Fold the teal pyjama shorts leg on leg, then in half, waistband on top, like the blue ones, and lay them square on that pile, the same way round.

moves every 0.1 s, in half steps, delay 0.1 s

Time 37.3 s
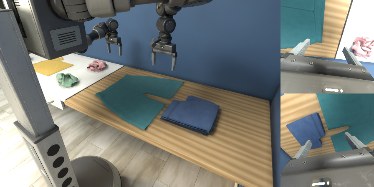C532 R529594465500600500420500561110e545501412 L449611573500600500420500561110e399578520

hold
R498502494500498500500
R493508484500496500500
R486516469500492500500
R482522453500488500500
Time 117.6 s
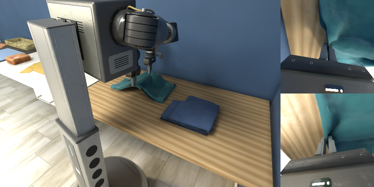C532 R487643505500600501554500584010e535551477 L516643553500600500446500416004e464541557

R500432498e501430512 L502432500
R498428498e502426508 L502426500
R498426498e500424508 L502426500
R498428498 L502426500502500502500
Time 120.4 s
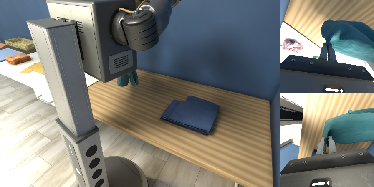C532 R474588494487599500500500600010e539501473 L474588550487599500500500400004e431492566

R500498498
R500500498498498500500
hold
hold
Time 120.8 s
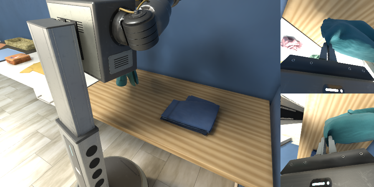C532 R474588493486599500498500600010e539501473 L472588550486599499503500400004e429492566

R500498498500500500500 L498498500
hold
hold
hold
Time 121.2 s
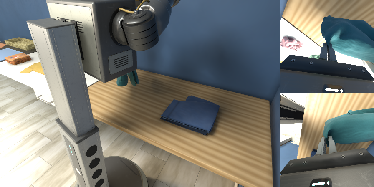C532 R474588493486599500497500600010e539501473 L472588550486599499503500400004e429492566

hold
hold
hold
hold
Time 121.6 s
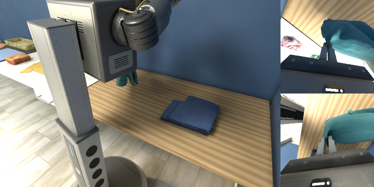C532 R474587493486599500497500600010e539501473 L472588550486599499503500400004e429492566

hold
B496500500
B484500500
B467500500
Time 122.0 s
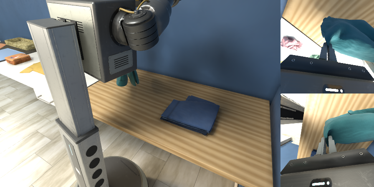C532 R474588493486599500497500600010e538501472 L472588550486599499503500400004e429492566

B455500499
B450500499
B451500499
R498498496 B461500500
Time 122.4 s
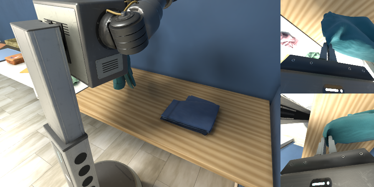C532 R462588481486599500497500600010e527501460 L461588538486599499503499400004e417492554

B478500500
B494500497
B501500490
B502500480
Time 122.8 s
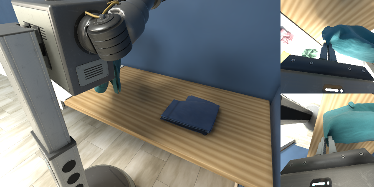C532 R453587472487599500498499600010e519501452 L452587529486599500502500400004e410492546

L502498496 B500500469
B499500459
B499500449
R502498496 B500500441
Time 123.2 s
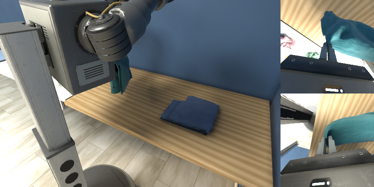C532 R460588470486599501506500600010e523501444 L463588527486599500494499400004e422492547

L506502504 B500500433
B501500428
B500500424
B500500421
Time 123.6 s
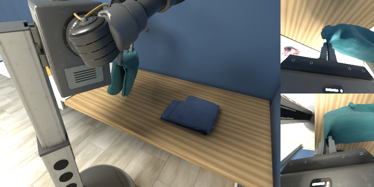C532 R472588462486599503525500597010e529501424 L487588517486599503475499403004e449492544

L498496496 B500500417
B500500418
B500500419
R500500500 B500500422
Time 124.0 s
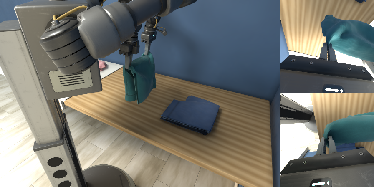C532 R484587448488599507547500588010e530501398 L511587497487599506453500412004e482492533

B500500426
B500500432
B500500437
B500500446
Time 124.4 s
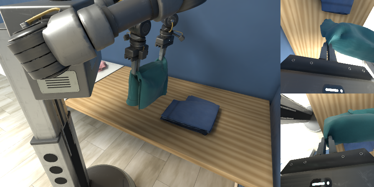C532 R492588433489599509565500576010e526501374 L530588475489599509435500424004e509492516

B500500454
L498498504 B500500464
B500500473
L498498504 B500500484
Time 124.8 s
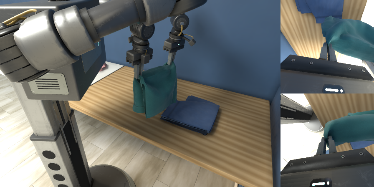C532 R495588422491599511575500566010e521501359 L538588459490599510425500434004e523492503

R496498502 L498500504 B502500496
B510500510
R500500502 B524501526
L506502504 B539501541
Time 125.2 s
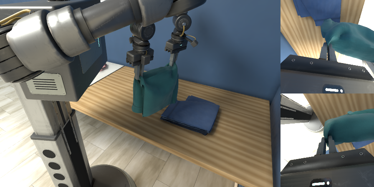C532 R496587421491599511577499564010e521501358 L540587457491599511424500436004e527492501

R512504503 L512504505 B550502551
B557503558
B558503560
R496498502 B555503555
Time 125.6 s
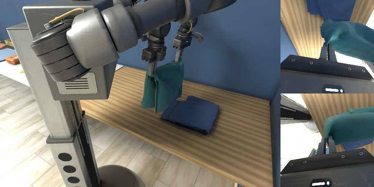C532 R514588431490599510567500575010e547501372 L551588473489599509434500425004e531492515

B548502548
B537502537
B521501521
L496496494
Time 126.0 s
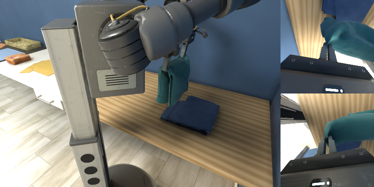C532 R530588444488599508555500583010e570501389 L561588491488599507445499417004e534492529

L494494492
R490496490
hold
hold
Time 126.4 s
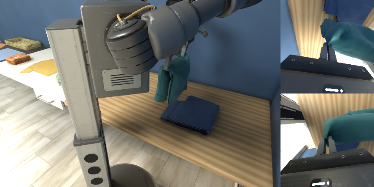C532 R530587444488599508554500584010e572501391 L561587491488599507446500416004e535492530

hold
hold
hold
hold
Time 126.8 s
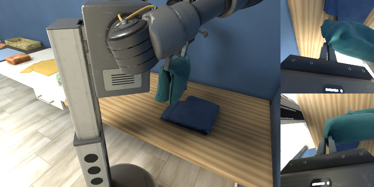C532 R531588445488599508554500584010e573501391 L562588492488599507446499416004e535492530

R498498498 L498498498
L500500500500500500500
hold
R500500500
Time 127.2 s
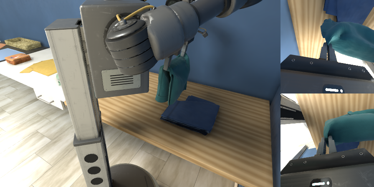C532 R530588444488599508554500584010e573501391 L561588492488599507446500416004e535492530

hold
hold
hold
hold
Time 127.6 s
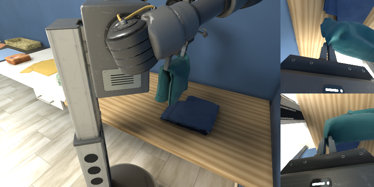C532 R531588444488599508554500584010e573501391 L561588492488599507446499416004e535492530

hold
hold
hold
hold
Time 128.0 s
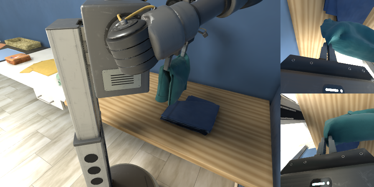C532 R531588444488599508554500584010e573501391 L561588492488599507446499416004e535492530

hold
hold
hold
hold
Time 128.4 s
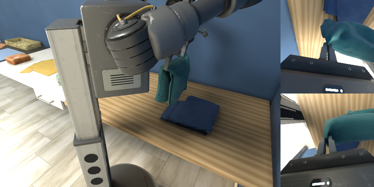C532 R531588444488599508554500584010e573501391 L561588492488599507446499416004e535492530

hold
hold
hold
hold
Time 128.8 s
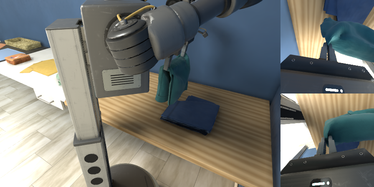C532 R531588444488599508554500584010e573501391 L561588492488599507446499416004e535492530

hold
hold
hold
R498506496 L500506498
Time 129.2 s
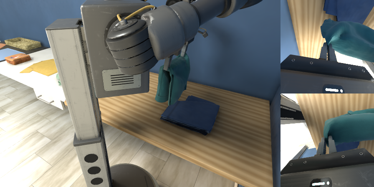C532 R531588444488599508554500584010e573501391 L561588492488599507446499416004e535492530

R498514496 L498512498
R496524494 L496524496
R496532494 L496530496
R496540492500498500500 L496540494502498498500
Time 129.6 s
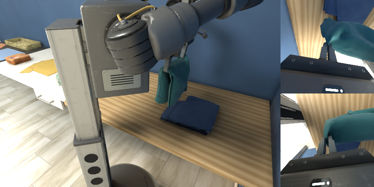C532 R530590444488599508554500584010e573503391 L561590491488599507446499416004e536494530

R502544492 L498544494
R509542488 L506542492
R521536485 L517536487500500502500
R529530481502500502500 L529530481
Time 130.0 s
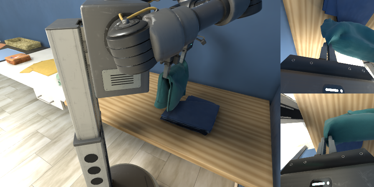C532 R531598443488599507553500585010e574509392 L561598490488599508447500415004e539499529

R535524476 L537524476502500502500
R537522474502500502504 L539522476
R537524474500500502500 L537522476
R535526476 L535526478
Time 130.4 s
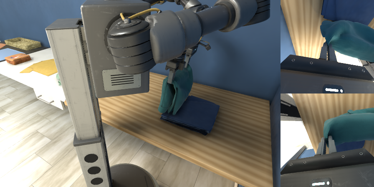C532 R537604439487599509553499585010e579514386 L567604486487599508447500415004e545504523

R533526478 L535526478502500500500
R533526478 L533528478
R533528476502500502500 L535528478
R533530476 L535528478500500500500
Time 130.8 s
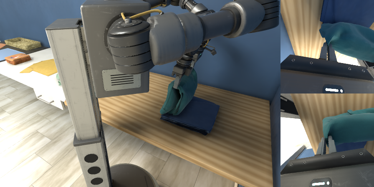C532 R544609434487599508553500585010e582517380 L574609482486599509447500415004e551508516

R533530478 L535528478
R533530478 L533530478
R531530478 L531530480502500500500
R533530478 L531532480
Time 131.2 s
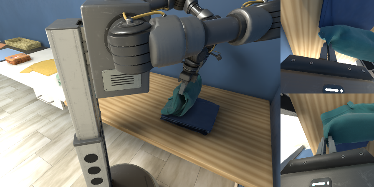C532 R550615430486599510554500584010e585522373 L580615478485599509446500416004e555513509

R531532478 L531532480
R531532478 L533532478
R531532478 L533532480
R527530483 L529530483
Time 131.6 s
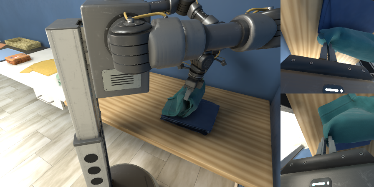C532 R556621426486599510553499584010e586527368 L586621474485598510446500416004e559519502

R523528485 L523528485
R517520489 L517520489
R512514491 L512514493
L508506498
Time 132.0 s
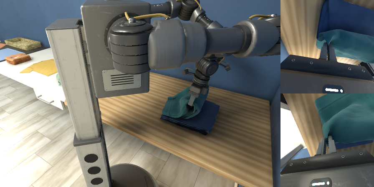C532 R561627423486599510553500585010e587530365 L591627471485598510446500416004e561524496

R502502496
R500500498 L500500500
hold
hold
hold
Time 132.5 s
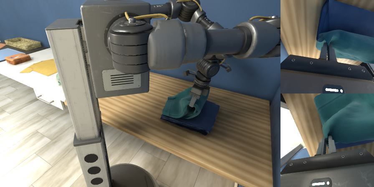C532 R562628422486599510554499584010e587531364 L592628470485598510446500416004e561525495

R502502498 L504502498
R506506496 L506506496
R510512492 L512512493
R514516489 L516516491
R519522487 L519520487500500498500e507528482
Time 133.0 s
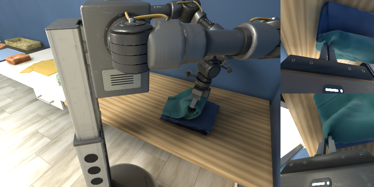C532 R564629422486599510554500584010e587532363 L594629469485598510446500416004e562526493

R521524487 L521524487
R521526485 L521526487
R521526485498500498500 L523526487
R523524485 L523524485498500498500
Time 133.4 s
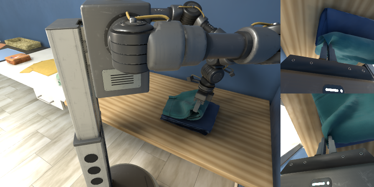C532 R568634419486599509554500584010e588534361 L598634467486599509446500416004e562532488

R523524485 L523524485
R521524485 L523524487
R521526485 L523524485500500498500e500540462
R523524485500500498500 L525524485
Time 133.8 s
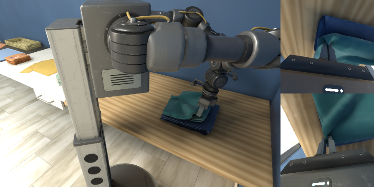C532 R572639416487599509553500584010e588537359 L602639464486599508447500416004e563537481

R523524485 L523526485
R523524485498500498500 L523526487500500498500
R523524483 L523524487
R521522485 L523522489
